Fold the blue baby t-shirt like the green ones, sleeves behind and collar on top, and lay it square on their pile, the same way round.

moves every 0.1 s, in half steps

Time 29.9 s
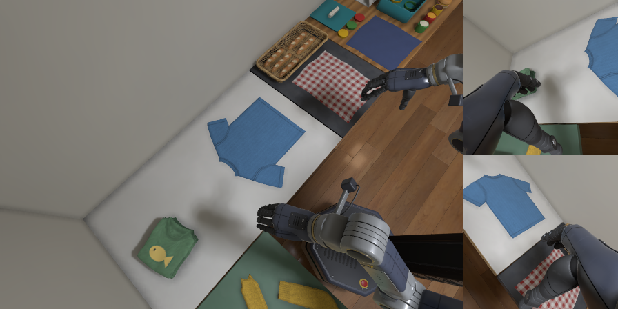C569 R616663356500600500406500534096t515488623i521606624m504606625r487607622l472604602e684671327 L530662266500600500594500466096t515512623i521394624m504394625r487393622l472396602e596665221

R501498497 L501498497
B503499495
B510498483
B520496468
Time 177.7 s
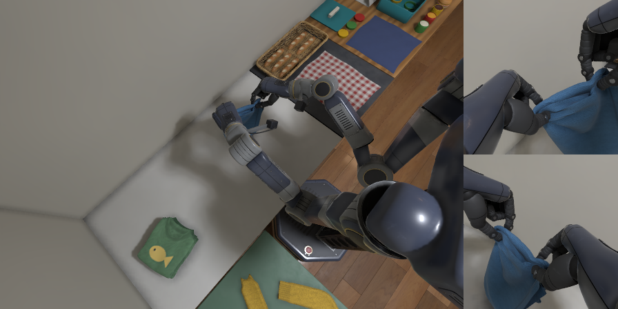C569 R515678366449586492426461554000t516539623i517556624m507545563r490543556l478542551e604675301 L492678354495591540542539418000t516461623i516443625m507455563r490457556l478459551e552691277

R490498491500502500500 L488498492501502502500
R496500495
hold
hold
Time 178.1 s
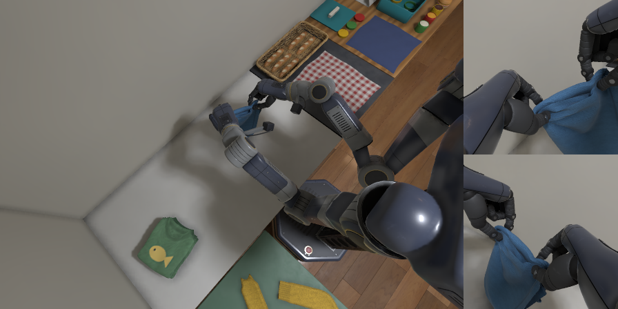C569 R513678365449586492426461555000t516539623i517556624m507545563r490543556l478542551e603674300 L490678353495591541541539418000t516461623i516443625m507455563r490457556l478459551e551691277

hold
hold
hold
R504496500
hold
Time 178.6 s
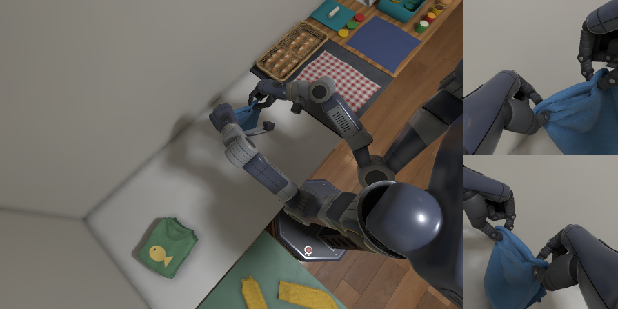C569 R513678365449586492426461555000t516539623i517556624m507545563r490543556l478542551e603674300 L490678353495591541541539418000t516461623i516443625m507455563r490457556l478459551e551691277

R504498500
hold
L503498501
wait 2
Re507514515
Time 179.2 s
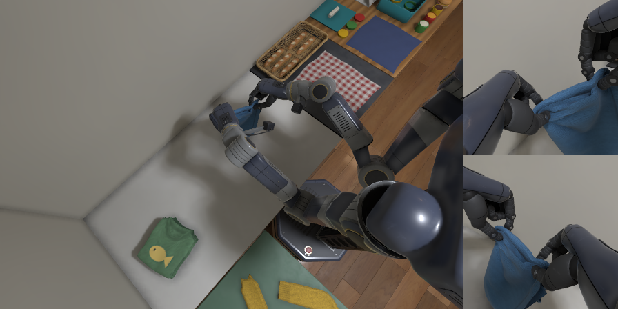C569 R513678365449586492426461555000t516539623i517556624m507545563r490543556l478542551e604674300 L490678353495591541541539418000t516461623i516443625m507455563r490457556l478459551e551691277

Re516530532
Re520534539
Re520532539
R504500498e521528537 L504500498
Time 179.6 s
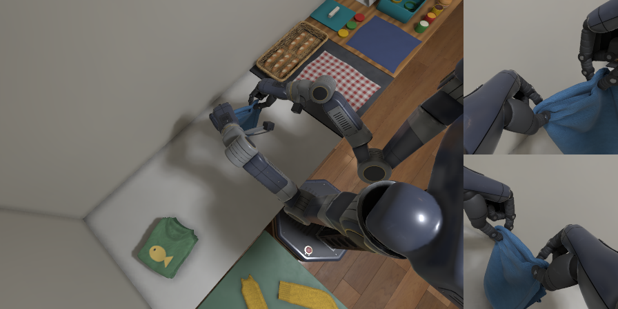C569 R513678365449586492426461555000t516539623i517556624m507545563r490543556l478542551e608681308 L490678353495591541541539418000t516461623i516443625m507455563r490457556l478459551e551691277

R506504493e523522527 L508504492
R510508487e524516515 L510508487
R512510482e525514506 L511510484
R512512482 L512510482
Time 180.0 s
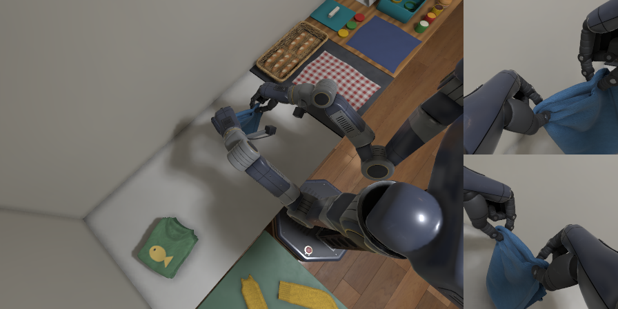C569 R515680362449586492426461555000t516539623i517556624m507545563r490543556l478542551e613685312 L492680350495591541541539418000t516461623i516443625m507455563r490457556l478459551e553692275

R513514481 L513514479
R515516480 L514518478
R514518478 L514520478
R515522476 L516520477
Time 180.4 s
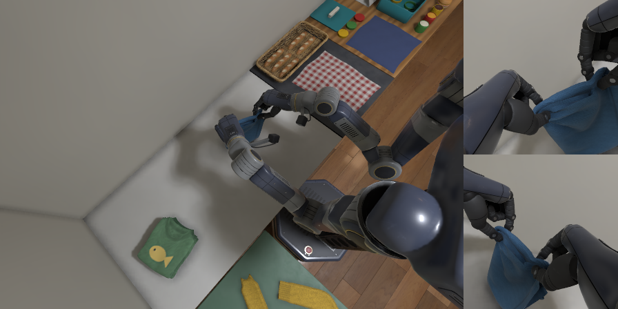C569 R518684358449586492426461555000t516539623i517556624m507545563r490543556l478542551e621688312 L495684346495591541541539418000t516461623i516443625m507455563r490457556l478459551e558693271

R517526475 L515524476
R517526475 L516526473
R517528475 L516528473
R518530472e549514531 L516530473
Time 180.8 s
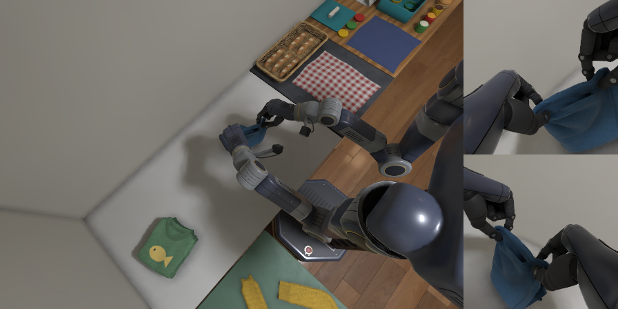C569 R521690352449586492426461555000t516539623i517556624m507545563r490543556l478542551e631691316 L498690340495591541541539418000t516461623i516443625m507455563r490457556l478459551e565695264

R518532472e551514541 L518530472
R518534472e549512551 L518532472
R520536471499500498500e548512573 L518534472
R519534470e540508620 L518534472
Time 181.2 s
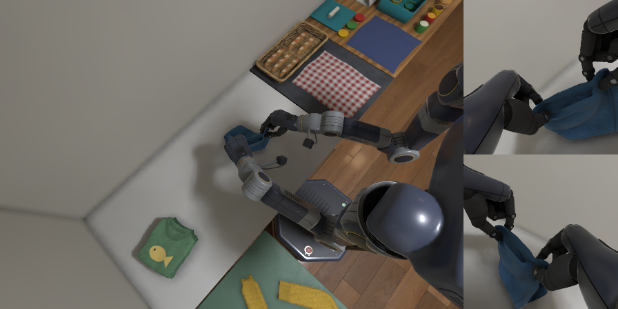C569 R525698346449586492426462555000t516539623i517556624m507545563r490543556l478542551e642694328 L502698334495591541541539418000t516461623i516443625m507455563r490457556l478459551e573694258

R516532473e526498648 L518534472
R516532473498500501500 L516536473
R519538474 L516536473
R517538470 L517536470
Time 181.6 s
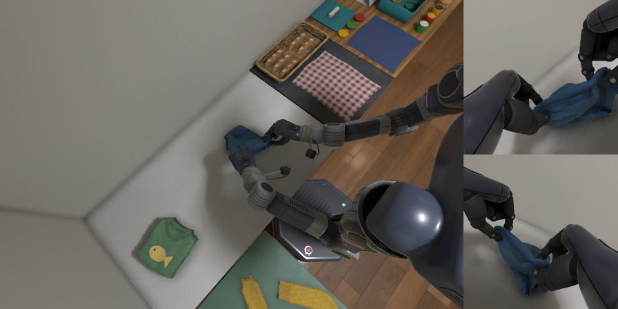C569 R528706340449586492426461555000t516539623i517556624m507545563r490543556l478542551e646693353 L505706328495591541541539418000t516461623i516443625m507455563r490457556l478459551e581693252

R519536470 L517536470
R518534472 L515534474
R515534476 L514534476
R514534476 L514534476
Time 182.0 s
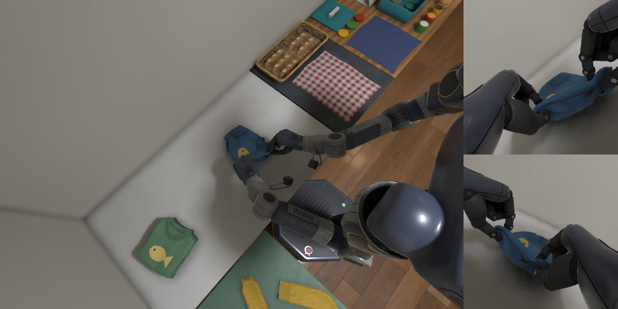C569 R531714334449586492426462555000t516539623i517556624m507545563r490543556l478542551e648691358 L508714322495591541541539418000t516461623i516443625m507455563r490457556l478459551e587691247

R514532476e506500499 L514532476
R514530476e505500496 L514530478e515492480
R514526478 L514528478
R513526479e495496513 L513526479
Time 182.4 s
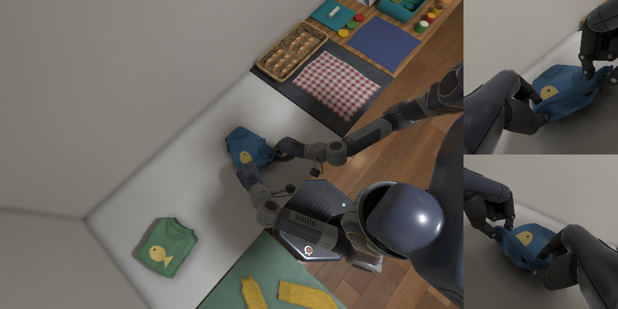C569 R534721330449586492426462555000t516539623i517556624m507545563r490543556l478542551e648691359 L511721317495591541541539418000t516461623i516443625m507455563r490457556l478459551e591688243

R512524482e488496518 L512522482
R512522482e488496516 L510520483
R511518484 L510518483
R509516485 L511516484
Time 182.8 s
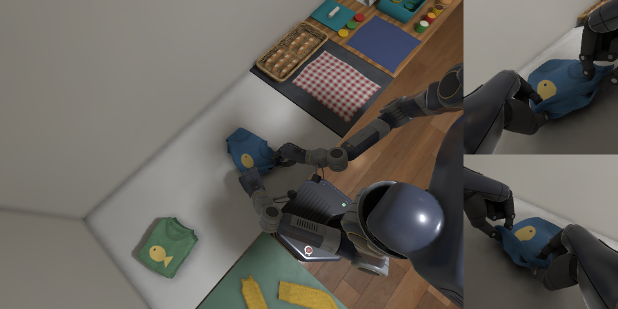C569 R536726326449586492426462555000t516539623i517556624m507545563r490543556l478542551e646690362 L513725314495591541541539418000t516461623i516443625m507455563r490457556l478459551e594687242

R509514485 L510514487
R509510490e492498508 L509510490
R505504496 L504506494
hold
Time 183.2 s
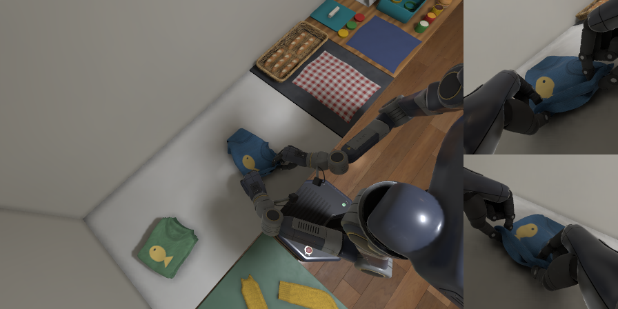C569 R537727324449586492426462555000t516539623i517556624m507545563r490543556l478542551e645690363 L514727312495591541541539418000t516461623i516443625m507455563r490457556l478459551e596686241

R502500499 Lt500488496
L502498499
hold
hold
R500492500 L501494502
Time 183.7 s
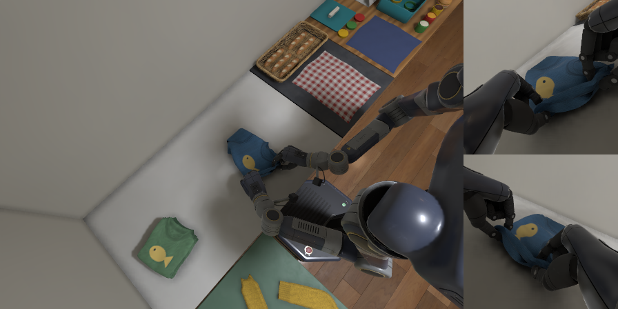C569 R537727324449586492426462555000t516539623i517556624m507545563r490543556l478542551e645690363 L514727312495591541541539418000t516461624i516443625m507455563r490457556l478459551e596686241

R499484503 L499486503
R498478505 L498478505
R498474505 L498474505
R498470505501500502500 L499470507
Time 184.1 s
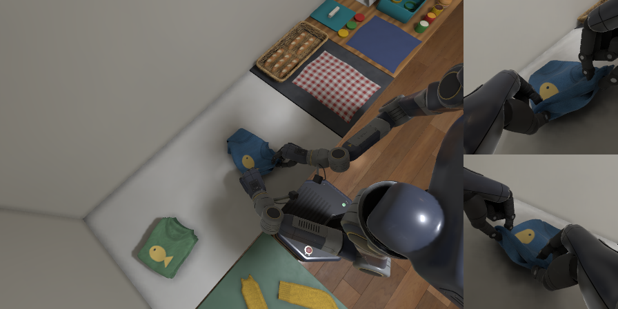C569 R536722325449586492426462555000t516539623i517556624m507545563r490543556l478542551e645690363 L513722313495591541541539418000t516461624i516443625m507455563r490457556l478459551e595686241

R497468508 L497466508
R495466509 L495464509
R495462509 L495462509
R496460511 L496460511
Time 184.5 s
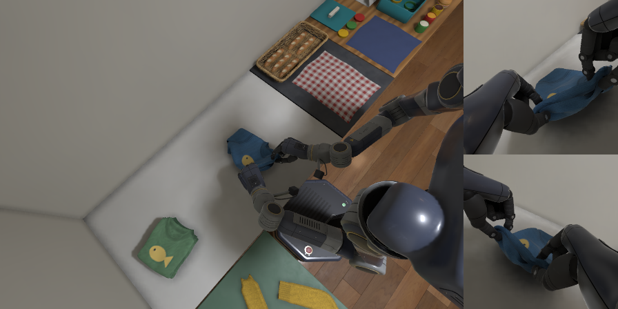C569 R535714328449586492426461555000t516539623i517556624m507545563r490543556l478542551e645690363 L512714315495591541541539418000t516461624i516443625m507455563r490457556l478459551e593687242

R496458511 L496458511
R494454511 L494454511
R493452514 L493452514
R492452517e501508473 L494452516
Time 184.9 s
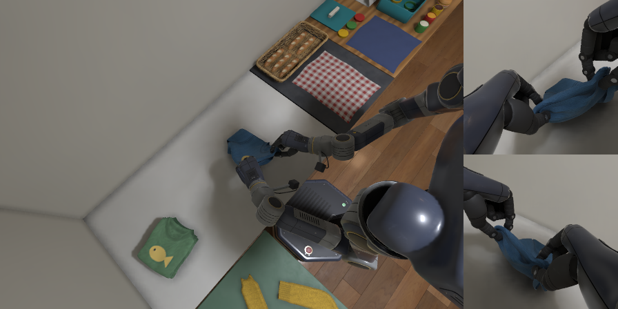C569 R533705331449586492426461555000t516539623i517556624m507545563r490543556l478542551e645691361 L510704318495591541541539418000t516461624i516443625m507455563r490457556l478459551e589690245

R492450517 L492450517
R492448517 L492448517
R492446517 L493448518
R492448517 L493450518
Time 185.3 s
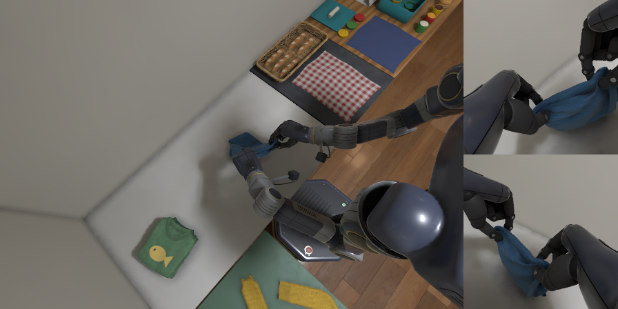C569 R531693335449586492426461555000t516539623i517556624m507545563r490543556l478542551e644693351 L508693323495591541541539418000t516461624i516443625m507455563r490457556l478459551e582692251

R493454514e498512363 L492452517
R493456514e487498333 L492452517
R491452519e467484362 L492450517
R489446520e449478405 L490446517
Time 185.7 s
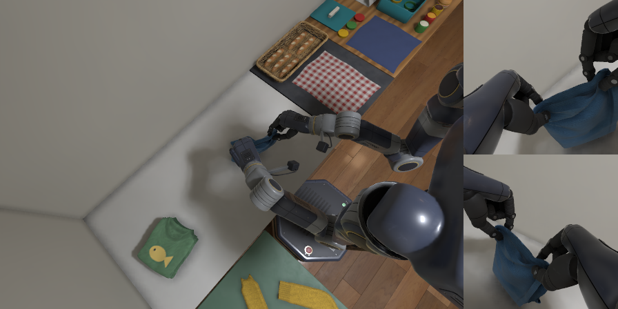C569 R529683339449586492426461556000t516539623i517556624m507545563r490543556l478542551e641693321 L506682326495591541541539418000t516461624i516443625m507455563r490457556l478459551e573694258

R490446522e443478431 L490446522
R490446522e441476445 L493446523
R491448519e438474455 L492448521
R491450519e439474466 L491450519
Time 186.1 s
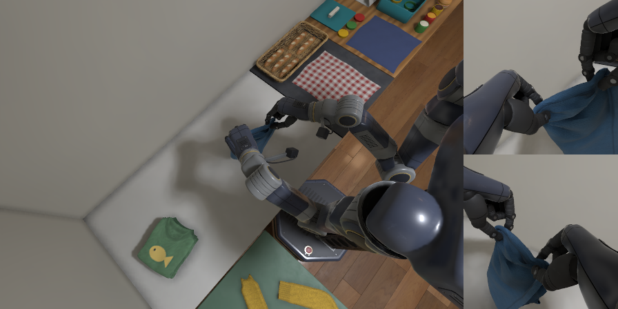C569 R526671343449586492426461555000t516539623i517556624m507545563r490543556l478542551e628687307 L503671331495591541541539418000t516461624i516443625m507455563r490457556l478459551e561694269

R491454519e439472472 L491454519
R489458520e442472478 L489458520
R488462518e445472485 L487460521500502500500
R488464518500502500500e449468483 L487462521
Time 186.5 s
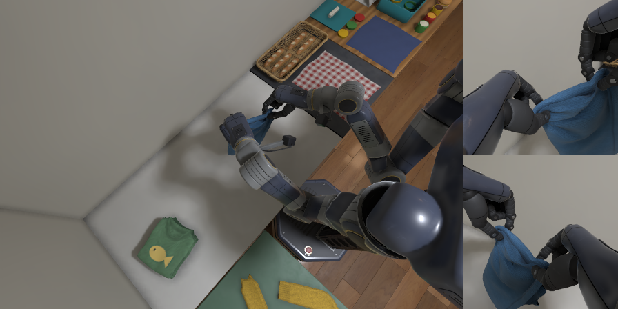C569 R523662348449586492426461555000t516539623i517556624m507545563r490543556l478542551e615681302 L500662336496591541541539417000t516461624i516443625m507455563r490457556l478459551e550691278

R488466518e452462475 L487468519500502500500
R488470518501504502500e456456469 L487470519
R488474516e461458476 L487472519500504500500
R489476514500504500500 L488476518
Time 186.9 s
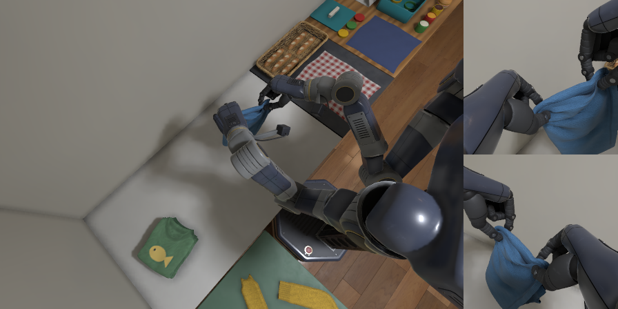C569 R519656352449585493428461557000t516539623i517556624m507545563r490543556l478542551e605672296 L496656340497591540539538416000t516461624i516443625m507455563r490457556l478459551e542686285

R491480515500504500500 L488478516501502502500
R493482514500504500500 L489480516501504502500
R492484512 L491484515
R494486507501502502500 L494488511500502500500
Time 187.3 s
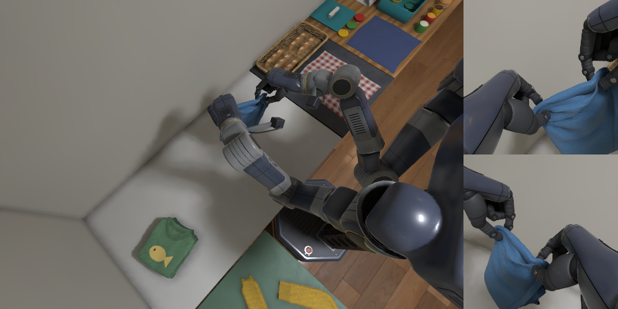C569 R517652355449586494429461559000t516539623i517556624m507545563r490543556l478542551e599668296 L493652344497591541537539416000t517461624i516443625m507455563r490457556l478459551e537683289

R500492504 L500492504
hold
hold
hold
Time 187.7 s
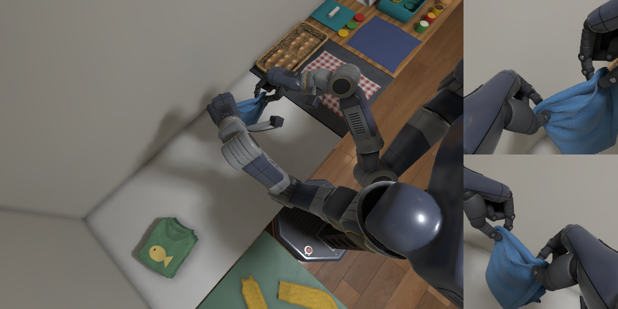C569 R517652355448585495429461559000t516539623i517556624m507545563r490543556l478542551e599667296 L493651344497591541537539415000t517461624i516443625m507455563r490457556l478459551e536682289

hold
hold
hold
hold
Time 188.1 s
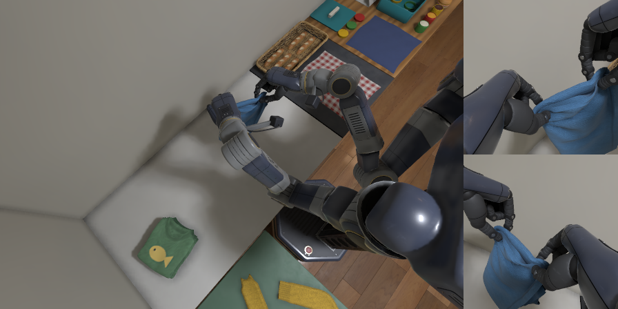C569 R517652355448585495430461559000t516539623i517556624m507545563r490543556l478542551e599667296 L493652344497591541537539415000t517461624i516443625m507455563r490457556l478459551e536682289

hold
hold
hold
hold
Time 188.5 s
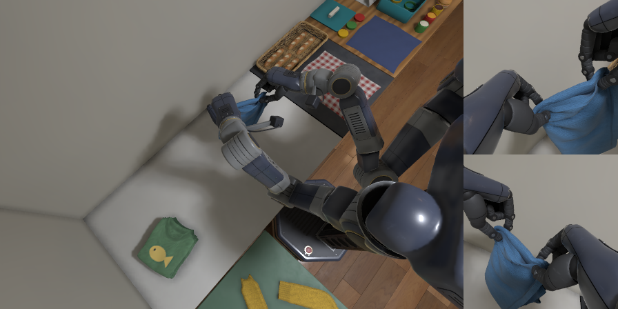C569 R517652355448585495430461559000t516539623i517556624m507545563r490543556l478542551e599667296 L493652344497591541537539415000t517461624i516443625m507455563r490457556l478459551e536682289

hold
hold
hold
hold
hold
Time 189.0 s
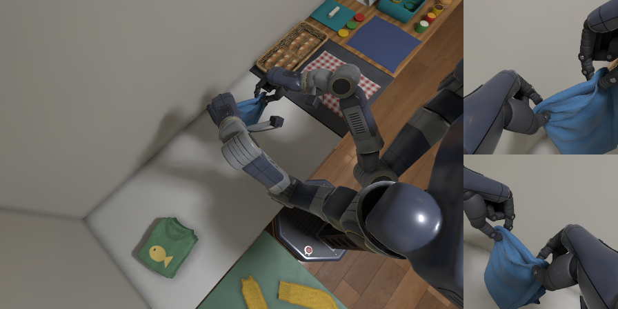C569 R517652355448585495430461559000t516539623i517556624m507545563r490543556l478542551e599667296 L493652344497591541537539415000t517461624i516443625m507455563r490457556l478459551e536682289

hold
hold
hold
B502503504
B506514515
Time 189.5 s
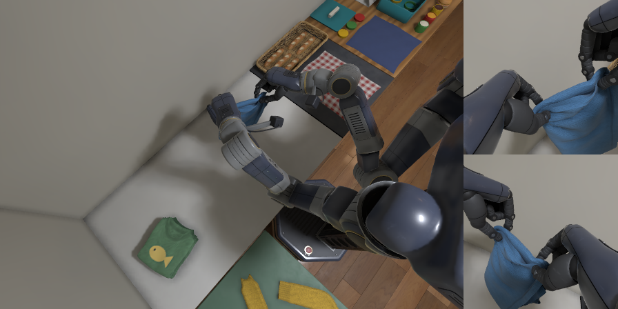C569 R516652355448585495429461559000t516539623i517556624m507545563r490543556l478542551e598667295 L493651343497591541537539416000t517461624i516443625m507455563r490457556l478459551e536682289

B512528530
B517540543
R484502487501500497500 B520548552
B520551554
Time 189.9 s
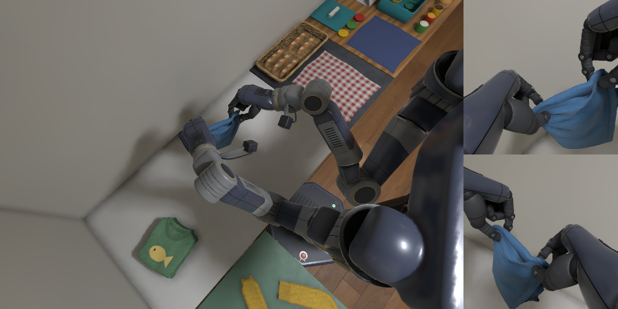C569 R492652335449585488423461550000t516539623i517556624m507545563r490543556l478542551e581667286 L470652321492591540547538421000t516461624i516443625m507455563r490457556l478459551e520682271

B519547551
B516539543
B512527530
B506513515
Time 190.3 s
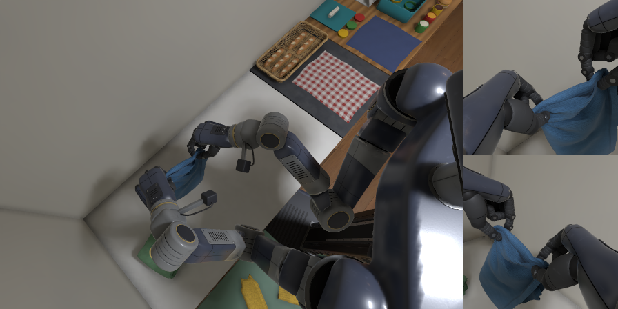C569 R469652307452586482416461539000t516539623i517556624m507545563r490543556l478542551e564667272 L449652291487591539557539428000t516461624i516443625m507455563r490457556l478459551e506682250

hold
hold
hold
hold
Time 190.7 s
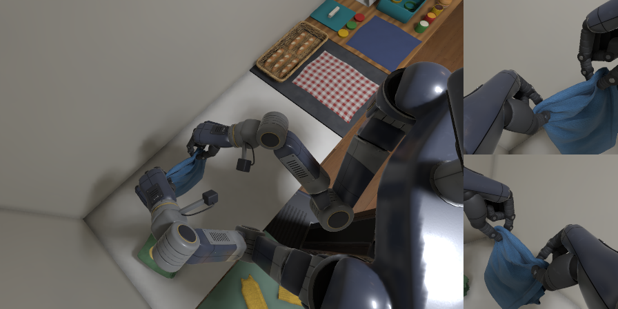C569 R470651309451585481417461539000t516539623i517556624m507545563r490543556l478542551e564667272 L450651292487591538557539428000t516461624i516443625m507455563r490457556l478459551e505682250

hold
R499500496
hold
hold
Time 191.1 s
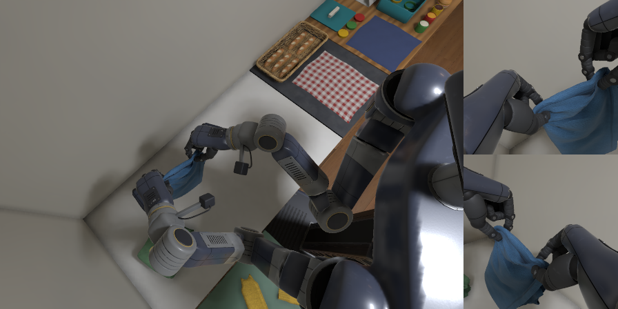C569 R468652307452586481416461538000t516539623i517556624m507545563r490543556l478542551e564667272 L449652290487591539558539428000t516461624i516443625m507455563r490457556l478459551e505682249

hold
hold
hold
hold
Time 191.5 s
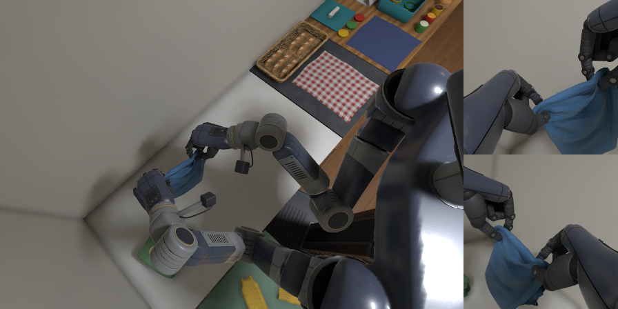C569 R469652308452586481416461539000t516539623i517556624m507545563r490543556l478542551e564667272 L449652291487591539558539428000t516461624i516443625m507455563r490457556l478459551e505682249

hold
hold
hold
hold
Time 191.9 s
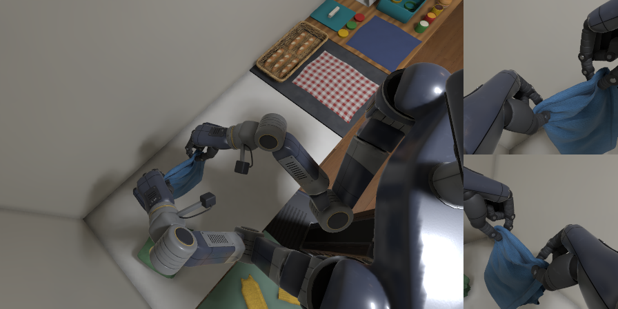C569 R469652308452586481416461539000t516539623i517556624m507545563r490543556l478542551e564667272 L449652291487591539558539428000t516461624i516443625m507455563r490457556l478459551e505682249

L502498500
hold
hold
hold
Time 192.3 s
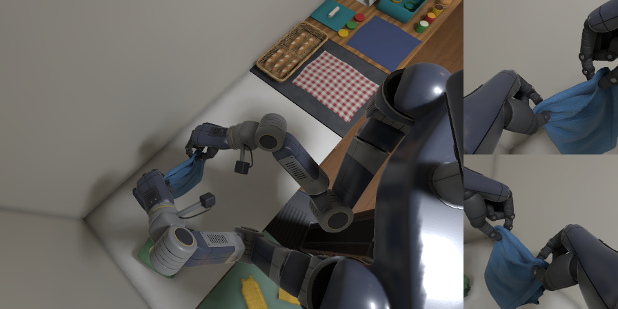C569 R469652308452586481416461539000t516539623i517556624m507545563r490543556l478542551e564667272 L449652290487591539558539428000t516461624i516443625m507455563r490457556l478459551e505682249

hold
hold
hold
hold
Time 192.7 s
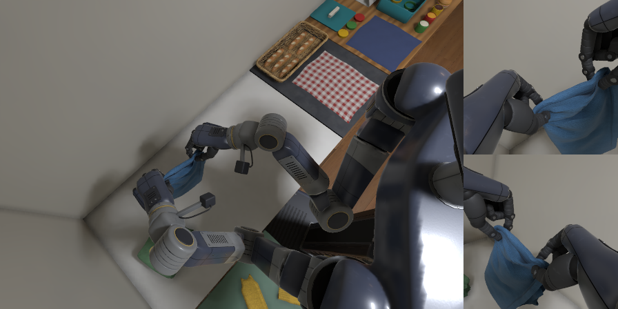C569 R469652308452586481416461539000t516539623i517556624m507545563r490543556l478542551e564667272 L449652290487591539558539428000t516461624i516443625m507455563r490457556l478459551e505682249

hold
hold
hold
hold
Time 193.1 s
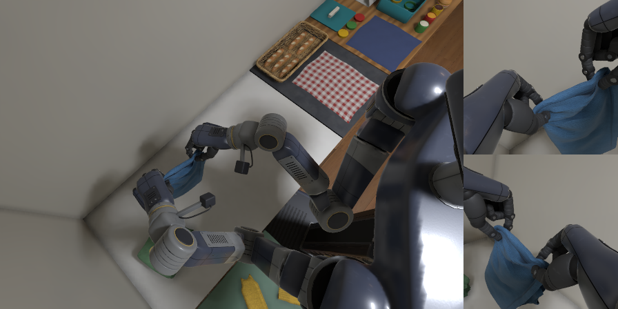C569 R469652308452586481416461539000t516539623i517556624m507545563r490543556l478542551e564667272 L449652290487591539558539428000t516461624i516443625m507455563r490457556l478459551e505682249

hold
hold
hold
hold
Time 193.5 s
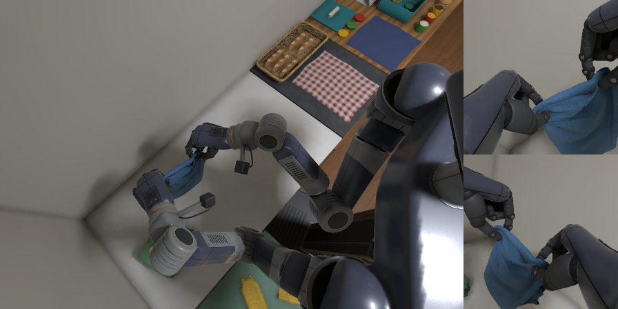C569 R469652308452586481416461539000t516539623i517556624m507545563r490543556l478542551e564667272 L449652290487591539558539428000t516461624i516443625m507455563r490457556l478459551e505682249

hold
hold
hold
hold
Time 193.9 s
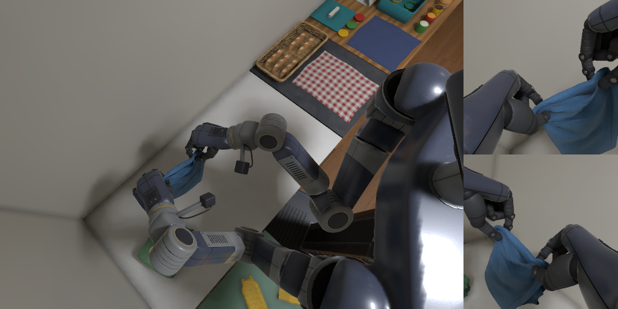C569 R469652308452586481416461539000t516539623i517556624m507545563r490543556l478542551e564667272 L449652290487591539558539428000t516461624i516443625m507455563r490457556l478459551e505682249

hold
R502498498 L504498499
R501498496 L503498495
R503498491500498500500 L502498490500498500500
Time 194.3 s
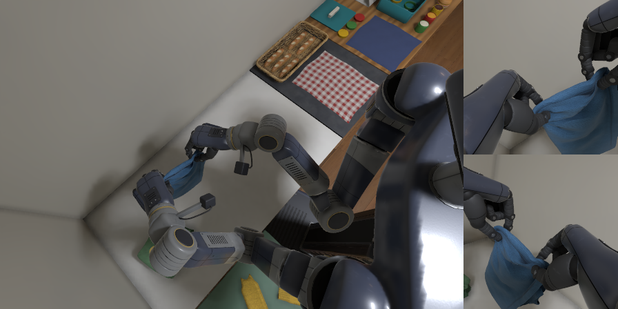C569 R469652307452586481416461538000t516539623i517556624m507545563r490543556l478542551e564667272 L449651290487591539558539428000t516461624i516443625m507455563r490457556l478459551e505682249

R502498488 L504498485
R502498484502496502500 L503498481502496502500
R501498480 L503498477
R500498474500496502500 L502498473500496502500
